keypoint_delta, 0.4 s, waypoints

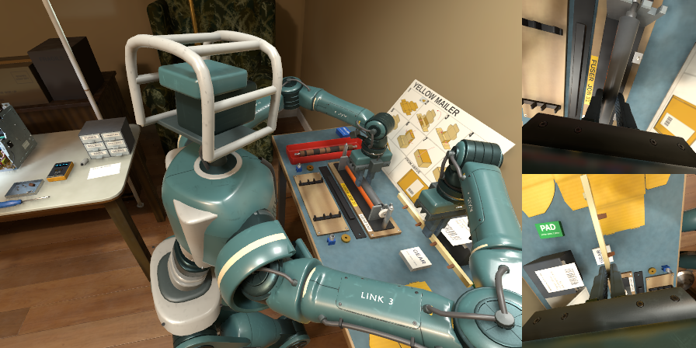R 374 521 389, 1 100 0, -98 1 -17, 7. L 314 616 658, 0 100 1, 98 0 18, 23. Base. Camera 679, -2 66 75, 100 3 0

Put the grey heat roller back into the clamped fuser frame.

R500500500494500499506500501 L500501500515500503485500497
